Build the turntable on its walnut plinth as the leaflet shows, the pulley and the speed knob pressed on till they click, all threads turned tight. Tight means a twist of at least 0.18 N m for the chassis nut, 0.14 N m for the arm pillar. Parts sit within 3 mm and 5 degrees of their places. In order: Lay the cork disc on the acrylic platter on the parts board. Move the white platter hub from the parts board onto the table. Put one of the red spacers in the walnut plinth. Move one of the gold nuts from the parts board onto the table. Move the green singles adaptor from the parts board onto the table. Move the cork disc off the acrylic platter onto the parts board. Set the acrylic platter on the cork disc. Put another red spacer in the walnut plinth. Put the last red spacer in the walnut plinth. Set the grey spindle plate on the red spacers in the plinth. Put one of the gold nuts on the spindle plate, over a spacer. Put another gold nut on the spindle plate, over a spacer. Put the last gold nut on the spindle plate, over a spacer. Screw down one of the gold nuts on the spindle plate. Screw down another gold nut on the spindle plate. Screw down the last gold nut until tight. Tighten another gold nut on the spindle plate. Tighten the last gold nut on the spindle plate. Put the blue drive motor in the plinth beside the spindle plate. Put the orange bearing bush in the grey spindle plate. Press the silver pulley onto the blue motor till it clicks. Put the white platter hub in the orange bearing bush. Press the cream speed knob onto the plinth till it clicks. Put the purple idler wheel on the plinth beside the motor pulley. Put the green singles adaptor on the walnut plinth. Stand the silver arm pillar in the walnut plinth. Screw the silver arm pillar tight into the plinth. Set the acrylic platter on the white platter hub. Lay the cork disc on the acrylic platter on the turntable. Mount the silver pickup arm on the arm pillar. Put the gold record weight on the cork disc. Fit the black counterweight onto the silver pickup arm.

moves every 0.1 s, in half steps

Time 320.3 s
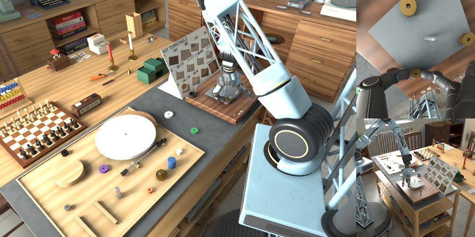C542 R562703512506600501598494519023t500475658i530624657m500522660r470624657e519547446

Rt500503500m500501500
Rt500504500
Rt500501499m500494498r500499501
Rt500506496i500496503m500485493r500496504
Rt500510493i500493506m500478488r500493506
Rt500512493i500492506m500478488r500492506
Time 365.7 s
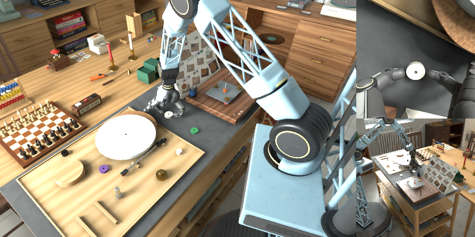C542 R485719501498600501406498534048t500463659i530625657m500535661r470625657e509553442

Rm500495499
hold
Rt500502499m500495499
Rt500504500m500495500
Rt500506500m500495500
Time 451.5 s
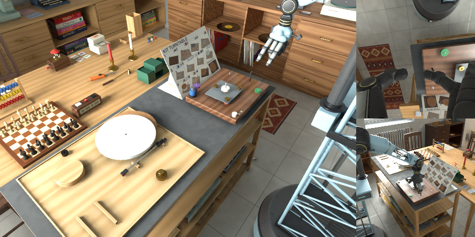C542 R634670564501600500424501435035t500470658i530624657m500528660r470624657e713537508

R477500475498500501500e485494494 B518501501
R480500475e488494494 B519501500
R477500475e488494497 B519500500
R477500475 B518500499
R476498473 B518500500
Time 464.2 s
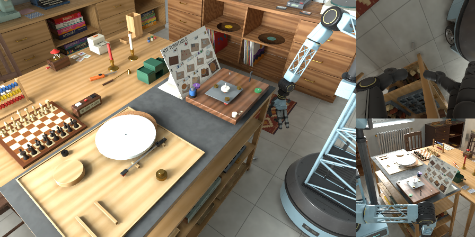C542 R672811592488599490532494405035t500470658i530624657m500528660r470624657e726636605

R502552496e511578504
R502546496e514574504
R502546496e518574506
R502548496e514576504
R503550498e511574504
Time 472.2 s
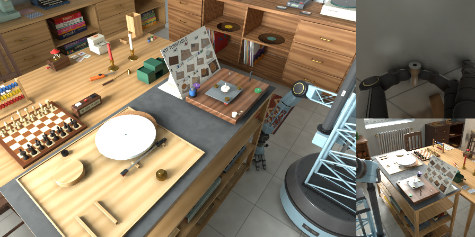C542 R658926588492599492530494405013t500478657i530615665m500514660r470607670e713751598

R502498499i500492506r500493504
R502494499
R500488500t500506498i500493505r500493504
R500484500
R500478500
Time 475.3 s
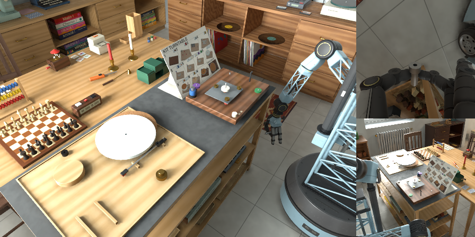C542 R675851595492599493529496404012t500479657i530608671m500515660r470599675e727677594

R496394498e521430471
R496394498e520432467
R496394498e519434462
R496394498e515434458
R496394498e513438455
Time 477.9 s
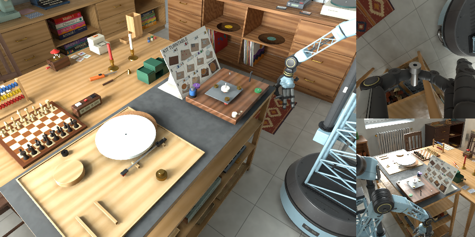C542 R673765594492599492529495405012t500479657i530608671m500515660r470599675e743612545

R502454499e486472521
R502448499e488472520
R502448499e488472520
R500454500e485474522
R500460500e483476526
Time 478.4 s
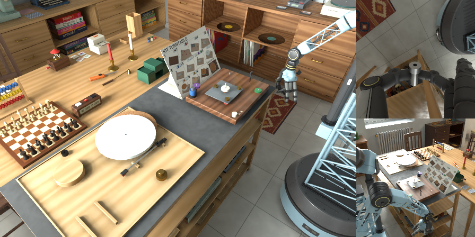C542 R673752594492599492529495405012t500479657i530608671m500515660r470599675e744600544

R502458499e484476525
R502460499e484476525
R502460499e483476526
R502458499e483474526
R502454499e484474525
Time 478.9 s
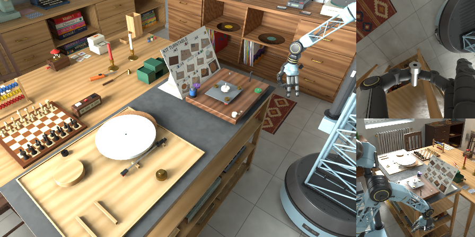C542 R673741594492599492529495405012t500479657i530608671m500515660r470599675e744588544

R502458499e484476525
R503462500e484478528
R502462499e482478529
R502460499e481476528
R502456499e483474526
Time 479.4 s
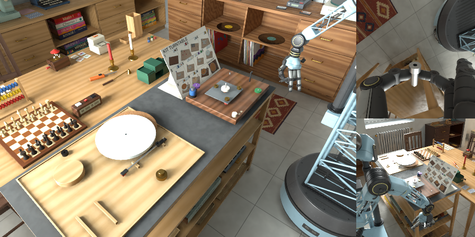C542 R673730594492599492529495405012t500479657i530608671m500515660r470599675e744577544

R502456499e483474526
R503456498e484474525
R502458499e483476526
R502458499e484476528
R502460499e482478529
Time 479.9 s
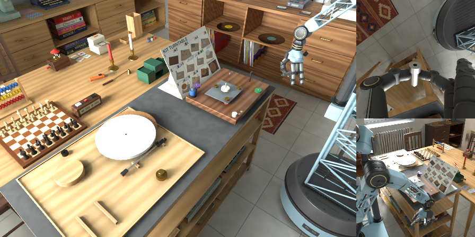C542 R673719594492599492529495405012t500479657i530608671m500515660r470599675e744566543

R502460499e481478528
R502458499e483476526
R502458499e483476526
R503460498e482478529
R503458498e482478529
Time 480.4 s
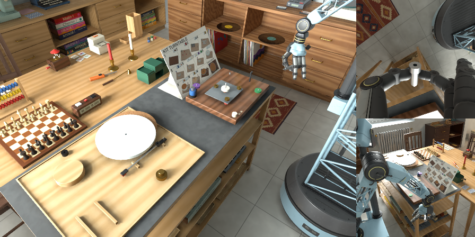C542 R673707594492599492529495405012t500479657i530608671m500515660r470599675e744555543

R502458499e482478529
R502458499e481478528
R502458499e481478528
R502458499e481478528
R502462499e481480530
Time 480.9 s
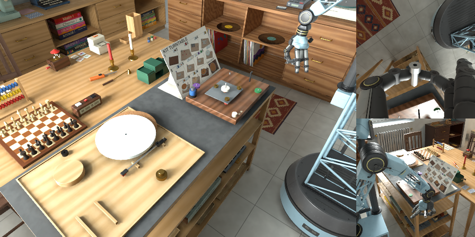C542 R673696594492599492529495405012t500479657i530608671m500515660r470599675e744543543

R502460499e482480529
R503460498e482480529
R503458498e482478529
R502460499e479478532
R502458499e481478530
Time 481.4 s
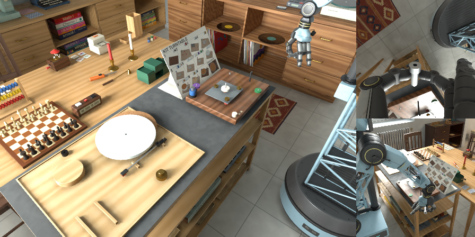C542 R673686594492599492529495405012t500479657i530608671m500515660r470599675e744533543

R502460499e481478530
R503460498e481478530
R503462498e479480532
R502466499e478482533
R502472499e477488536
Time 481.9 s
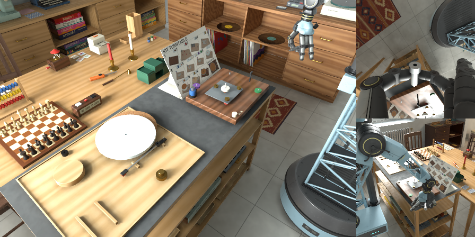C542 R673675594492599492529495405012t500479657i530608671m500515660r470599675e744522544

R502480499e478498533
R503488498e481508530
R503492498e481514528
hold
R502498499
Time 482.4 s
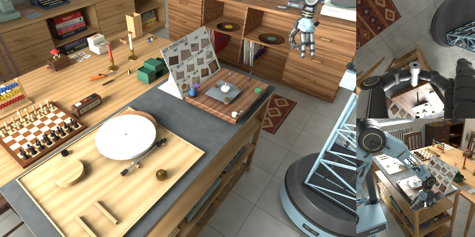C542 R673672594492599492529495405012t500479657i530608671m500515660r470599675e743518544

hold
hold
R468498495
R433498489
R418500486
R420500486
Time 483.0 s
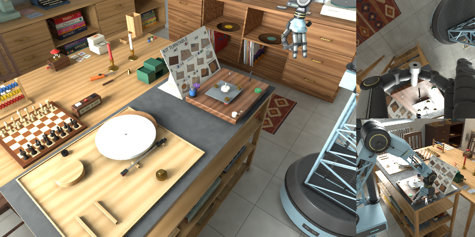C542 R661672592492599492529495405012t500479657i530608671m500515660r470599675e738521546

R422498488
R419500487
R419500487
R420498486e427546527
R420498486
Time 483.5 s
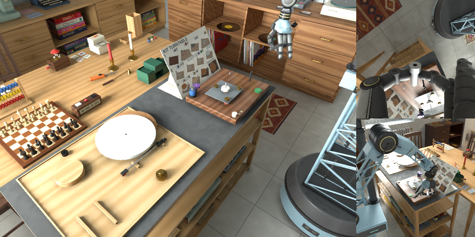C542 R637672589493599492529494405012t500479657i530608671m500515660r470599675e725526548

R425500485
R455500492
hold
R502498499
hold
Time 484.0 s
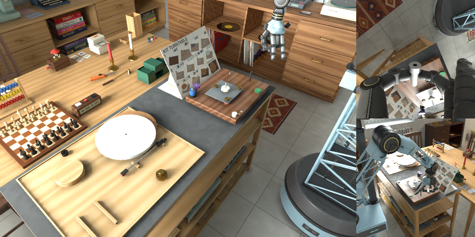C542 R629672588492599492529495405012t500479657i530608671m500515660r470599675e719529549

hold
B497500500
B491500500
B483500500
B477500499
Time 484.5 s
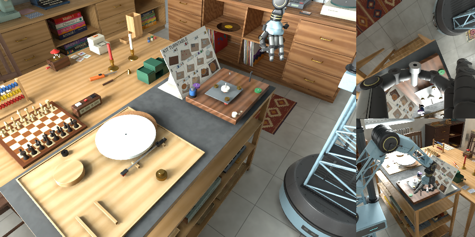C542 R626672585492599492530495405012t500479657i530608671m500515660r470599675e717529546

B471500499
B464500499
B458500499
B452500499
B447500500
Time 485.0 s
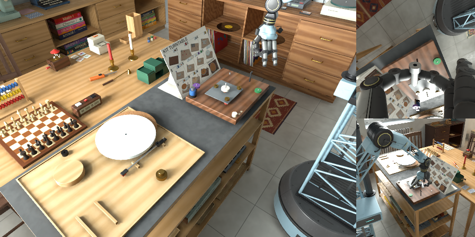C542 R611671569492599492529495405012t500479657i530608671m500515660r470599675e702530533

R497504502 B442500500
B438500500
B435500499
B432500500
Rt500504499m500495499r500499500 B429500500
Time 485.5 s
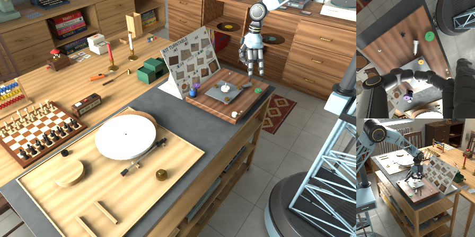C542 R589672548492599492529495405000t500483655i530608671m500507656r470599675e677533511

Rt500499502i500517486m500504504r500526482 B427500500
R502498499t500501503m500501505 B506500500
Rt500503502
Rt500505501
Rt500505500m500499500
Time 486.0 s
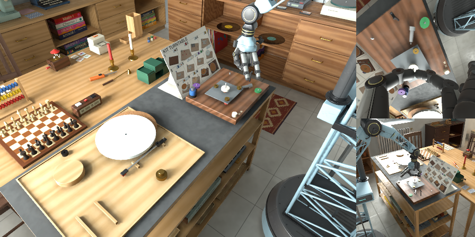C542 R583671541493600494530496405000t500487658i530624657m500508661r470624657e674533508

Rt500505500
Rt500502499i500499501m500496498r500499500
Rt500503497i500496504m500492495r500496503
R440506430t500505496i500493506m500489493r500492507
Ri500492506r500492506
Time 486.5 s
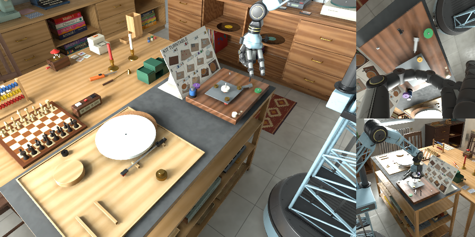C542 R585673543492599492529495405000t500488657i530620661m500507660r470616665e670534507

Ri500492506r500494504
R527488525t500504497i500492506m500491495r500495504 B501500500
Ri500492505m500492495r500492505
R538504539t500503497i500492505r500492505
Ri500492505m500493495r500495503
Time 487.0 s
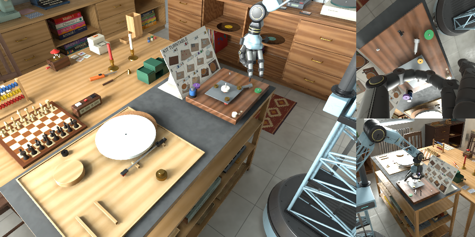C542 R590673549491599491528494404000t500488657i530607669m500506659r470605672e674533509

Rt500503497i500492505r500495503
R473502465503500498500t500502498i500492504r500496502
R489500486502524499500t500499499i500499500m500499497r500501499
R517498512502558499500t500489502i500513492m500512501r500513492
R511498501500576497500t500483502i500520487m500522502r500520486
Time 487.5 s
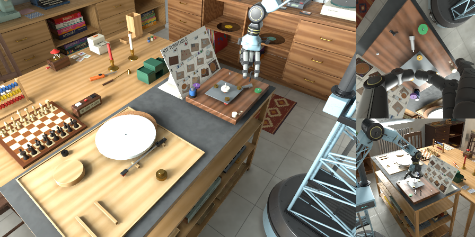C542 R586672544491599495503495400006t500483657i530608669m500512659r470610669e671532505

R498498491502578496500t500483502i500517489m500521502r500518486
R503500498502574496500t500489501i500512491m500513501e470488452
R504498499502568496500t500496500i500507494m500504500r500509492
R502496496500566497500e487494477
R503498498500564497500r500505496e500498497
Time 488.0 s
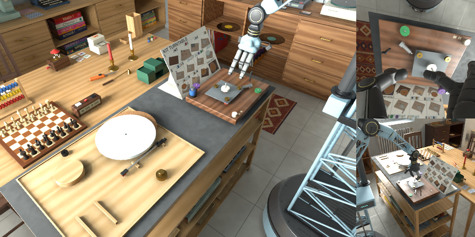C542 R586672542493600501440497420035t500470658i530624657m500528660r470623659e666529495

R506500501500564497500t500501500m500499500r500503497e504500505
R503500498499564498500r500501499e500502503
R502500496499564498500m500499500e500502503
R503500498499566498500e496502498
R503500498499568498500t500501500m500499500e494502499
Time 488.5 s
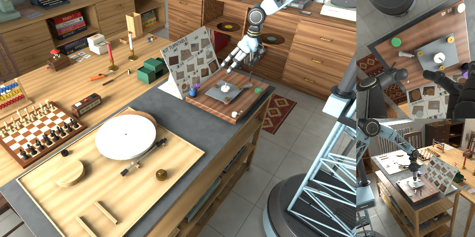C542 R587672542496600503407498462033t500471658i530625657m500527660r470625657e666529495

R500498497499568498500e496502501
R503498500497566500500e497504502
R504500499497566500500e498504504
R503498498497568500500e497504502
R502498499497570500500e496502501
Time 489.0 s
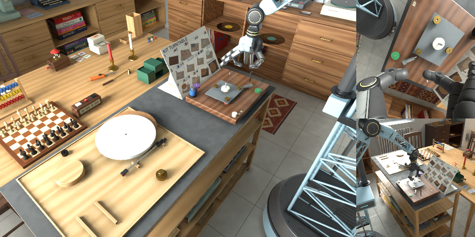C542 R588672542500600502405499531032t500471658i530625657m500526660r470625657e665529495

R502500499497572500500e498502501
R504500499497570500500
R506498498496570501500e504500505
R503498498497570502500
R504500499498570501500e503498500
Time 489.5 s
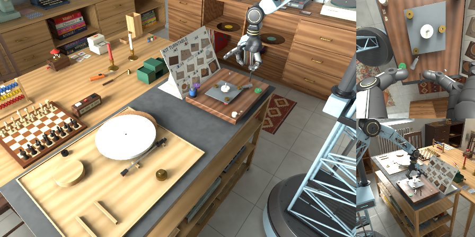C542 R588672542500600500439500579032t500471658i530625657m500526660r470625657e665529495

R503500498498570501500
R503498498497562502500e502498496
R502498499498536501500
hold
hold
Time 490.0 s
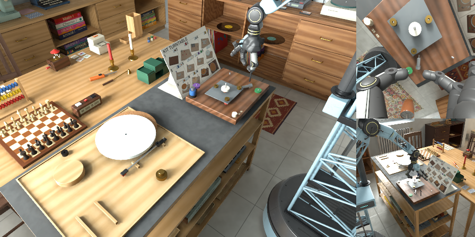C542 R589672542499600499477501597032t500471658i530625657m500526660r470625657e665529494

hold
hold
R503500500
B499500500
R504500502 B498500500
R504500502 B497500500
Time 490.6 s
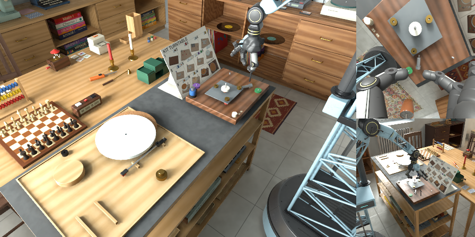C542 R589672542499600499477501597032t500471658i530625657m500526660r470625657e665529494

R505498503 B497500500
R505498506 B497500500
R505500506 B496500500
R507500505 B495500500
R508500507 B494500500
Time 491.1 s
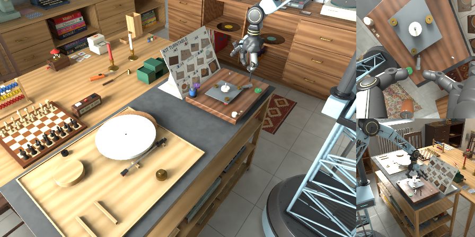C542 R589672541499600499476501597032t500471658i530625657m500526660r470625657e664529493

R510498510 B494500500
R510500510 B494500500
R510500510 B493500500
R512500509 B492500500
R513498510 B491500500
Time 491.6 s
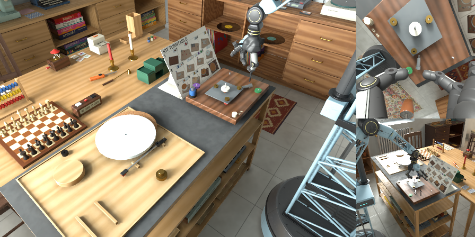C542 R589672542499600499477501597032t500471658i530625657m500526660r470625657e663529492

R513498513 B491500500
R514500514 B491500500
R514500514 B490500500
R517500515 B489500500
R516498513 B489500500
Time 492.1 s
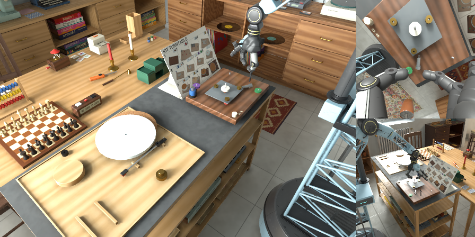C542 R589672542499600499477501597032t500471658i530625657m500526660r470625657e661529490

R517500515 B489500500
R518500516 B488500500
R519500518 B487500500
R518498516 B487500500
R519498518 B487500500
